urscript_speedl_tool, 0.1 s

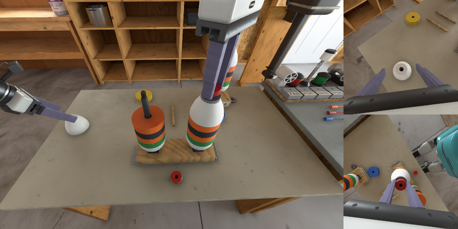R 95 182 256, 0 100 0, -65 0 -76, 37. L -434 389 378, 26 88 41, 85 0 -53, 107. Base. Head 0 46. Camera 489, 0 72 69, 100 0 0

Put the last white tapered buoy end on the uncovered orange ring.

speedl(in_tool([0.000, 0.000, 0.000, -0.02, -0.02, 1.88]), a=5) # right
rq_move(206) # right
speedl(in_tool([-0.032, 0.003, 0.086, 0.00, 0.00, 0.00]), a=5) # left
rq_move(41) # left
set_base([0.000, 0.000, 0.00])
set_head([0.00, 0.00])
